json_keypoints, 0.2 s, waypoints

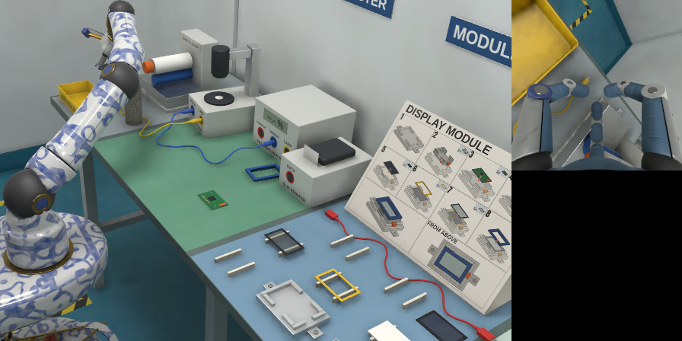R 450 551 108, 4 58 -82, 89 35 29, 24, tips 0 -20 133, 17 10 133, -17 10 132. Base. Camera -131 -1221 847, 47 72 -52, 86 -51 6
{"arm": {"points": [445.2, 481.5, 205.7, 430.5, 543.1, 101.4, 470.0, 558.4, 114.3], "thumb": [0.0, -20.3, 132.7], "index": [17.4, 10.0, 132.9], "middle": [-17.2, 10.3, 132.5]}, "base": [0.0, 0.0, 0.000]}

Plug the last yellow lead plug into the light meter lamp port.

{"arm": {"points": [452.9, 472.2, 165.7, 438.1, 534.4, 61.8, 477.4, 549.6, 74.7], "thumb": [0.0, -20.4, 133.3], "index": [16.5, 9.3, 132.9], "middle": [-17.4, 10.3, 132.4]}, "base": [0.3, 0.3, 0.000]}
